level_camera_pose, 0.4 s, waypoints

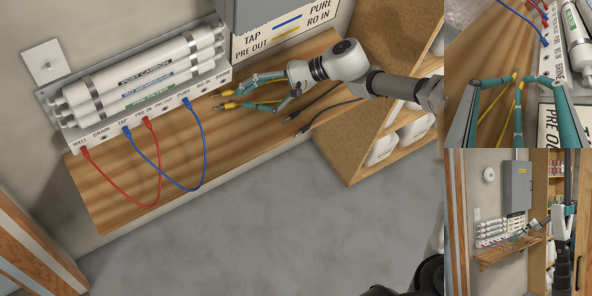R 59 1263 749, -82 57 -1, -30 -41 86, 25, tips 0 -19 200, 16 10 200, -16 10 199. Base. Camera 2092, 0 90 43, 100 0 0
R515816437418557499470459586025t500500500i500500500m500500500 B500500500

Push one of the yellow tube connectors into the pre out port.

R515817438419559497468460585025
